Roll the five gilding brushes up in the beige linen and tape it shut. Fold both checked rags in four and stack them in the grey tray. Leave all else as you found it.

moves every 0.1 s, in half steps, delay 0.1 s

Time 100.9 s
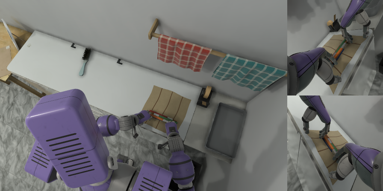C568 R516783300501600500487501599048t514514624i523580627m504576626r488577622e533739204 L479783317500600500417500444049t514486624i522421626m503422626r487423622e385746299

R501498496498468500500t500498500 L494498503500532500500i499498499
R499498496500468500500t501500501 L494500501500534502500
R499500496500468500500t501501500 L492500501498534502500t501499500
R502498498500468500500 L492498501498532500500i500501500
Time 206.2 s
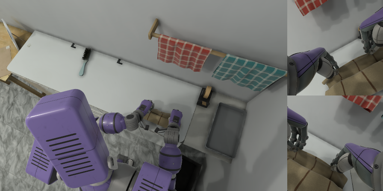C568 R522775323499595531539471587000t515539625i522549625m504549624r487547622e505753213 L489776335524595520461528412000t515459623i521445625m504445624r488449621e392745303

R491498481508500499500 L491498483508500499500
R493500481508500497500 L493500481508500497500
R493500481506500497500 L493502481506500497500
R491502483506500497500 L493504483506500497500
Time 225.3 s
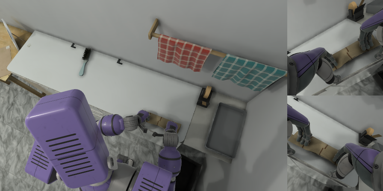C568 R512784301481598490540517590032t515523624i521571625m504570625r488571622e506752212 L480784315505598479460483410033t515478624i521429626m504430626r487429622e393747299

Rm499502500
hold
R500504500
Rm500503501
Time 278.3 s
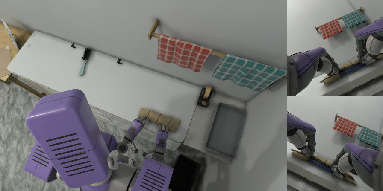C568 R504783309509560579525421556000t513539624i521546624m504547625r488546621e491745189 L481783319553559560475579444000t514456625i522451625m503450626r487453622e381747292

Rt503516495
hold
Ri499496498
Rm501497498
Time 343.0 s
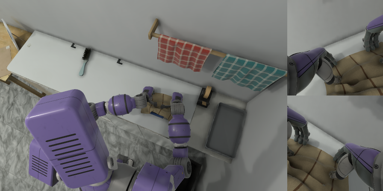C568 R525787350487599505530499595037t515521624i521573625m504572624r488574621e525744250 L491788360514599498483501402038t515480624i521427625m504427625r488426622e406734319

Rm500502502
Rt500503500i500497500m500499501r500498500 Lt500498500i500503500m500501501r500503500
Rt500505500i500495500m500496501r500495500 L500506498t500496500i500505500m500504501r500505500
R499508496i500495500 L499506496t500496500i500505500r500505500
R499506494t500504500i500495500m500496501r500495500 L499506494t500496500i500505500m500504500r500505500
R499506492t500504500i500495500m500496501r500495500 L499506492t500496500i500505500m500504500r500505500
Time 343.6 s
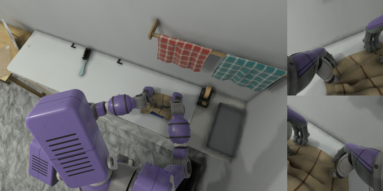C568 R525787350487599505530499595028t515525624i521568625m504569625r488569621e525744249 L491787360514599498483501402030t515476624i521432625m504430625r488431622e406734319

R497508492t500504500i500495500m500496500 L499506492t500496500i500505500m500504500r500505500
Rt500504500i500495500m500496500r500495500 L499506494t500496500i500505500m500504501r500505500
R497506494t500504500i500495500m500496501r500496500 L499506494t500496500i500505500m500503501r500505500
R499506492t500504500i500495500r500495500 L499506494t500496500i500505500m500503501r500505500
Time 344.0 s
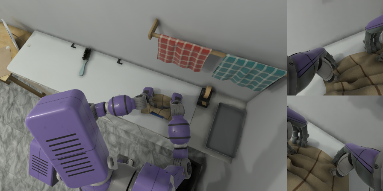C568 R524788349487599505530499595017t515530624i521561626m504562624r488563621e525745248 L491788358514599498483501402019t515471624i521439626m504435625r488438622e405734319

R499506492t500504500i500494500m500497501r500495500 L499506494t500496500i500505500m500504501r500505500
Rt500504500i500494500m500496501r500495500 L497508494t500496500i500506500m500504501r500505500
R497508494t500504500i500494500r500495500 L497508494t500496500i500506500m500504501r500505500
R497506494t500505500i500494500m500497501r500495500 L497506494t500496500i500506500m500504501r500506500
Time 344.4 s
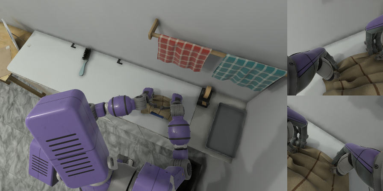C568 R524788348487599505530499595007t515534624i521555626m504557624r488558621e525745248 L491788358514599498482501402010t515467624i521444626m504441625r488444622e405735319

R497506494t500505500i500494499m500497501r500495500 L499506492t500496500i500506499m500504501r500506500
R499506494t500505500i500493498m500497501r500495500 L499508494t500496500i500506498m500504500r500506500
Rt500505500m500497501r500495500 Lt500495500m500504501r500505500
Rt500507500m500497501r500495500 Lt500495500m499503501
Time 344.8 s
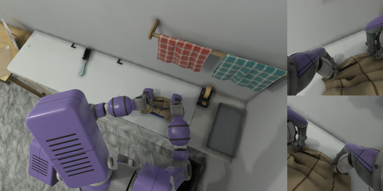C568 R524787347487599505530499595000t515538625i522551626m504552625r488551622e525745247 L491788357514599498483501402000t515463625i522450625m505448624r488452622e405735318

R498508498t500504499i499498499m500496500 L498506498t500494500m499503501
Rt500502498m500496500 Lt500498500m500504501
Rt500508498i499496499m499500500 Lt500495498i499502499m500499500
R500508498t501514496i499493498m500500499 Lt501489496i499506498m500501499
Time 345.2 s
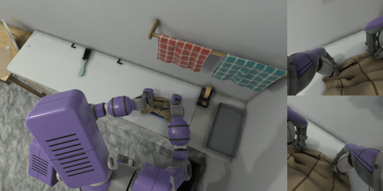C568 R524787347487599505530499595000t515537625i521551626m504548625r488547622e525745247 L490787357514599498483500402000t515462626i522449625m504451625r488453622e405735318

Rt502520494i499490497m500499499 Lt501483494i499508497m500502498
Rt502520493 Lt502482494i499510497
hold
Ri499489496
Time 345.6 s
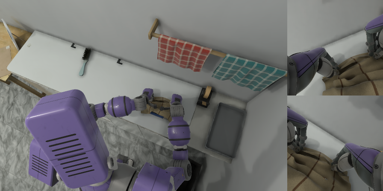C568 R524787347487599505530500595000t515539626i521552626m504550625r488547622e525745247 L490788356514599498483500402000t515460625i522449626m504450624r488453622e405735318

R500502498 L500500500
R500494498 L500494500
R500488500 L500486500m501504499
R500482500m501497499 L500480500t501487496i499507497m501503499
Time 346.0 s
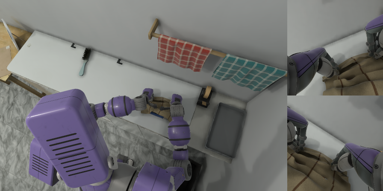C568 R524787347487599504530500595000t515540625i522551626m504550625r488547622e525745247 L490787356513599498483500402000t515460625i522449626m504450625r488453622e405735319

R500480500 L498480500t501491497i499505498m500502499
R500480500 L500482500
R500488500 L500488500m500502499
R500496500
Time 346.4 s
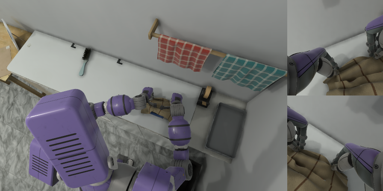C568 R523782347487599504530500595000t515540625i522551626m505550625r488547622e526744247 L490782356514599498483500402000t514460625i522448626m504450625r488453622e404734320

L500500500
R500500500
hold
hold
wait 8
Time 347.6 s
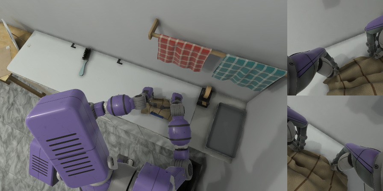C568 R523782347487599504530500595000t515540625i522551626m505550625r488547622e526744247 L490782356513599498483500402000t514460625i522449626m504450625r488453622e404734320

hold
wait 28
R502494498502500500500 L500494498502502500500
R501486494504502499500t502521492i498488495m500496498 L499488496506504497500t501490497i499507498
R500480488508502497500 L499480492508506497500t501489497
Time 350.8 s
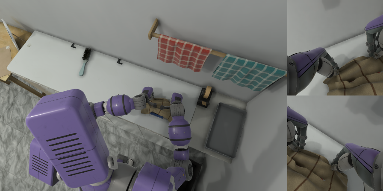C568 R524781346487599506531498595000t515540625i521551626m505550625r488547622e526745246 L490781356514599499481502402000t514460625i522449626m504450625r488453622e403734320

R497476484510502496500 L500476488508508497500
R497476482510502496500t502521492 L500476488510508496500
R497476482510504496500 L498476488510506496500
R497476482508504497500 L498476486510506496500
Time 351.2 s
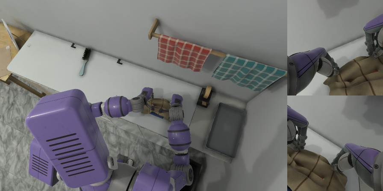C568 R523775343490599513533490594000t514540625i520552626m504550625r488547622e526746240 L490775354517598505476509403000t514460625i522449626m504450625r488453622e400734320

R497476482508502497500 L498476486510508496500e485494505
R497476482510502496500 L497476484510506496500e485494505
R497478480510502496500 L497476484510506496500
R496478478510502496500 L497480482510506496500
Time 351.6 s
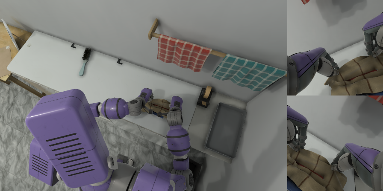C568 R523770340493598519534484593000t514540625i520552626m504550625r488547622e526747236 L490770351520597511472517405000t514460625i522449626m504450625r488453622e398733320

R494478479510502496500 L497480482510504496500
R492480477510502496500 L497480480510504498500
R494480477510502496500 L495480481510506498500
R494480477510502496500 L495480481510506496500
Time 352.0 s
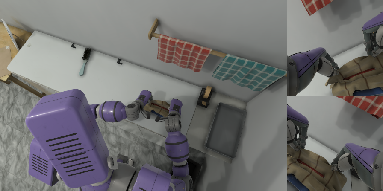C568 R521765334497596528535475590000t514540625i520552626m504550625r488547622e525748227 L489765346523596518468525409000t514460625i521449626m504450625r488453622e394734319

R492480479510502496500 L495480483510504496500
R494482479510502496500 L495480481510504496500
R494482477510502496500 L495480481510506496500
R492480477510502498500 L495480481510506496500
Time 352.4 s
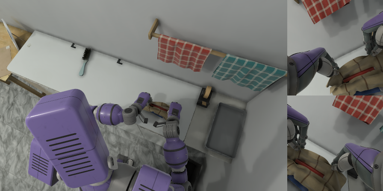C568 R520761330500594535536468588000t514540625i520552626m504550625r488547622e523748221 L488761343527593524466533412000t514460625i521449626m504450625r488453622e392734318

R492480477510502498500 L495482481510504496500
R494482477510502498500 L493482481508504497500e490498502
R494482477510502498500 L493482481508504497500e490496502
R495486481508502499500 L495484485508504497500e492498499
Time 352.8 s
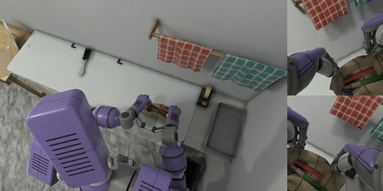C568 R519756325501591542536461584000t514540625i520552626m504550625r488547622e521748214 L487756339530591530464540416000t514460625i521449626m504450625r488453622e389734318

R496490487506502499500 L496490489506502499500
R497496492 L497498494
L500500498
hold
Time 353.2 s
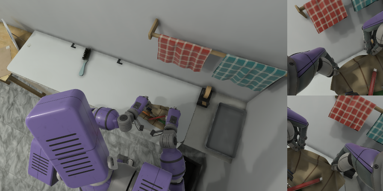C568 R518755323502590544537458583000t514540625i520552626m504550625r488547622e520748211 L486755337531590532463542417000t514460625i521449626m504450625r488453622e389734318

hold
hold
hold
hold
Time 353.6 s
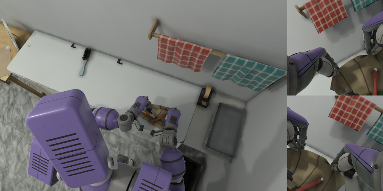C568 R518755323502590544537458583000t514540625i520552626m504550625r488547622e520748211 L486755337531590532463542417000t514460625i521449626m504450625r488453622e389734318

hold
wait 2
R503502508 L503502506
R507506515496500501500 L506506513498500500500
R508512521494500503500 L510510521494502501500
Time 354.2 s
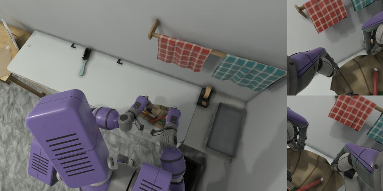C568 R519755324502590544537459583000t514540625i520552626m504550625r488547622e520748212 L487756338531590532463542417000t514460625i521449626m504450625r488453622e389734318

R511514527492500503500 L511514527492502503500
R511516529492500503500 L511516527492500503500
R513516528492500503500 L513516526490500504500
R512518524492500503500 L513518526490500504500
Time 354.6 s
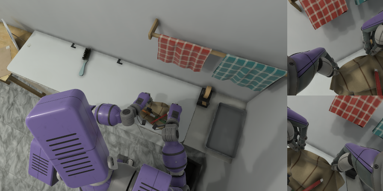C568 R521759330500592539538464585000t514540625i520552626m504550625r488547622e522749219 L489759343529592526462536415000t514460625i521449626m504450625r488453622e390733319

R513520526492500503500 L513518526492500503500
R510520525490500504500 L510520525492500503500e512490510
R510522525490500502500 L510522525492500503500e512490512
R510522525492500501500 L510522525492500503500
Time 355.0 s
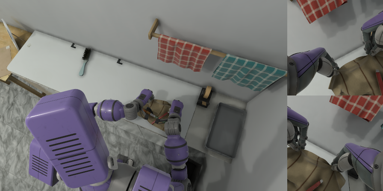C568 R523763335497595532539471588000t514540625i520552626m504550625r488547622e523748226 L492763349526594520461530413000t514460625i521449626m504450625r488453622e393731321

R510524523492500503500 L510524523493500505500
R510522521492500503500 L510522521493500505500
R510526521490500502500 L510526521493500505500
R510526521490500502500 L510526521492500503500
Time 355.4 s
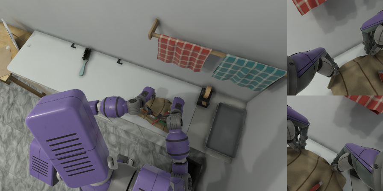C568 R525769340496596526539478589000t514540625i520552626m504550625r488547622e524748232 L494769353523596514460523411000t514460625i521449626m504450625r488453622e396731323

R510526521492500503500 L510526521492500503500
R509526519494500503500 L507526519492500503500
R507528519494500503500 L507526519494500503500
R507528517494500501500 L507528519494500503500
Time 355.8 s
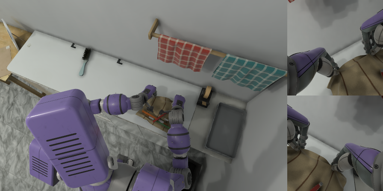C568 R527775344493598520540484590000t514540625i520552626m504550625r488547622e524747238 L495775358520598509459516410000t514460625i522449626m504450625r488453622e400730323

R507528517494500501500 L509528517494500503500
R507530517494500503500 L507530517494500503500
R509528515494500503500 L507530515494500501500
R506524511 L506524511496500501500e513496504
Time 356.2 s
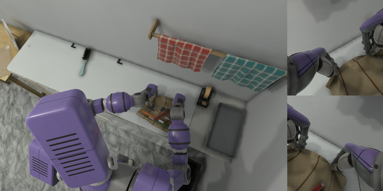C568 R529782348491599515540490591000t514540625i520552626m504550625r488547622e524746244 L497782362518598504459511409000t514460625i522449626m504450625r488453622e404731323

R504516510498502500500 L503516508498500502500
R501508504 L501508504
L500502500498500500500
hold
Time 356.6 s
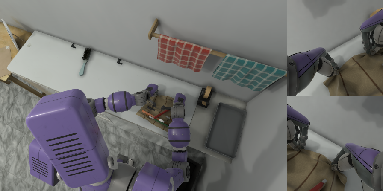C568 R529785349491599514540491591000t514541625i520552626m504550625r488547622e523746245 L498784363517599502459509409000t514460625i522449626m504450625r488453622e406730324

hold
hold
hold
hold
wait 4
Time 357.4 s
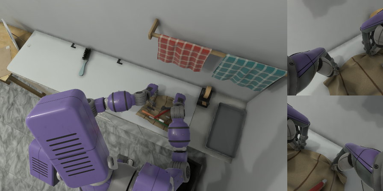C568 R529784349491599514540491591000t514541625i520552626m504550625r488547622e523746245 L498784363517599502459509409000t514460625i522449626m504450625r488453622e406730324

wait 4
Lt501496498i499500499m500497500r499494500
Lt501508500i500488501m500487501r499484501
Lt501517499i500483500m500482500r500477500
Lt501518500i500483500m500487500r500481500
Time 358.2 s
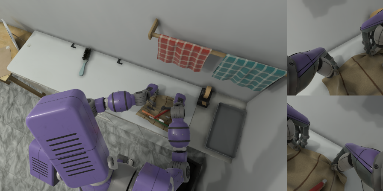C568 R529784349491599514540491591000t514541625i520552626m504550625r488547622e523746245 L498784363517599502459509409013t515466625i521439626m504438626r487439623e406730324

Li500490499m500490500r501489499
hold
Lt500501500
hold
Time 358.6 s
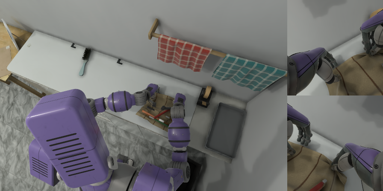C568 R529784349491599514540491591000t514541625i520552626m504550625r488547622e523746245 L498784363517599502459509409034t515478624i521429625m504429626r488428622e406730324

hold
hold
hold
L500498500
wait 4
R502500500499498504500 L496488501500506500500
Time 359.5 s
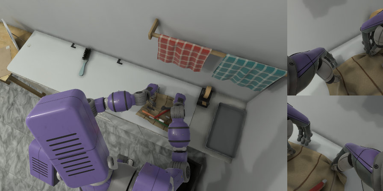C568 R529784349491599514540491591000t514541625i520552626m504550625r488547622e523746245 L498784363517599502459509409034t515478624i521429625m504429626r488428622e406730324

R502498502498498511500 L490474502502514502500
R502496502496500515500 L487464496503524504500
R502496502495500517500 L486460488501530504500
R504496501497500517500e518488509 L487462484503532504500
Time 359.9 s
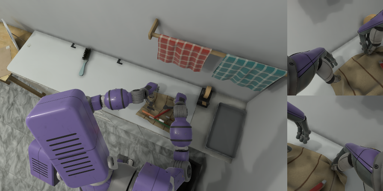C568 R529784349483598512540496591000t514541625i520552626m504550625r488547622e525746246 L496778362515599502447510416034t515478624i521429625m504429626r488428622e402727326

R502498502496500515500 L491472483502532502500
R502498500498500511500 L495482483502534500500
R502498500499500508500 L495488483502534498500
R500498500499500506500 L497490482502532498500
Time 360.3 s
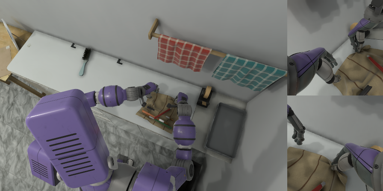C568 R529783349473596510540502591000t514541625i520552626m504550625r488547622e527744247 L494772358515599500426511434034t515478624i521429625m504429626r488428622e394721330

R500498502499500506500 L496490478502532498500
R502500502501500506500 L498490476502532498500e482474513
R502500500501500506500 L498490474502532498500
R502498500499500506500 L497490472502532498500
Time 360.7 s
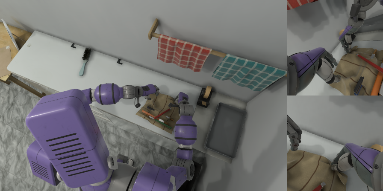C568 R530783349468594510540504591000t514541625i520552626m504551625r488547622e528743248 L493770352516599498412514454034t515478624i521429625m504429626r488428622e390716333

R502498500499500506500 L499492472502534498500
R500498500499500506500 L499492472502534498500
R500500502499500506500 L499492472502532498500
R500500502499500506500 L499494472502532500500
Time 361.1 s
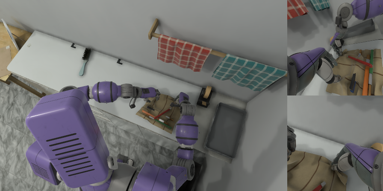C568 R530783349464593509540506591000t514541625i520552626m504551625r488547622e528743248 L493768347517598496404516475034t515478624i521429625m504429626r488428622e389712334

R500498500499500506500 L501496473504532499500
R502498500501502506500 L502496475504534497500
R502500500501502506500 L502498477502534498500
R502500500499500504500 L504500479502532498500
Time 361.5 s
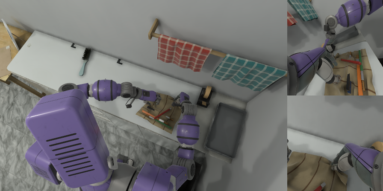C568 R530783349460591509540509591000t514541625i520552626m504551625r488547622e529742249 L493767340517598494402518503034t515478624i521429625m504429626r488428622e390708337

R500498502499500504500 L504502477502534500500e519496505
R500500500499500504500 L506502479502534500500e521500502
R500500500 L508502478502532500500e524506500
R502500500498500502500 L508504476500532500500
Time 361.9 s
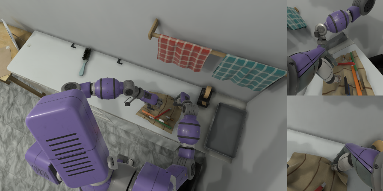C568 R530782349457590508540510591000t514541625i520552626m504551625r488547622e529742249 L495768335516598492406518528034t515478624i521429625m504429626r488428622e394708337

R500500500499500504500 L510504478500534498500
R500500502499500504500 L511504480502534498500
R500500502499500504500 L509506480502532500500
L509506482502532500500
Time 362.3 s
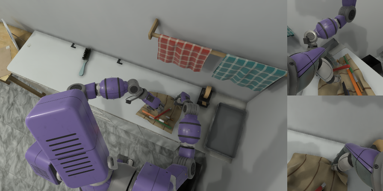C568 R530782350454589507540513591000t514541625i520552626m504551625r488547622e529741250 L497769331515598488416519551034t515478624i521429625m504429626r488428622e401711336

R500498500500502502500 L509506484502532500500
R502498500501502504500 L508504486502532500500
R502500500499500504500 L506506489502532500500
L508514490502532500500
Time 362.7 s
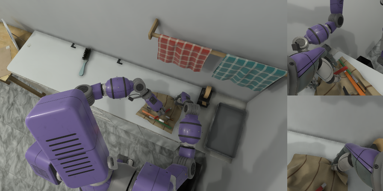C568 R530782349452588508540514591000t514541625i520552626m504551625r488547622e529741250 L498770327512598487431518570034t515478624i521429625m504429626r488428622e409712335

R500500502500500502500 L508522490502532500500
L505524491502526500500e541502493
L503522493500518502500
L502514498500510502500
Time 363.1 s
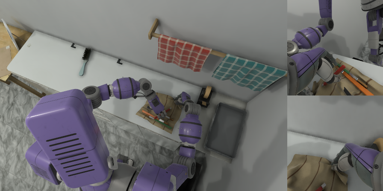C568 R530782350452587508540514591000t514541625i520552626m504551625r488547622e529741251 L499774326510598485446518582034t515478624i521429625m504429626r488428622e416713334

hold
hold
L502500502500498502500t500497500i500503500m500503500r500503500
L504504501499498506500t500496499i500502499m500502499r500504500
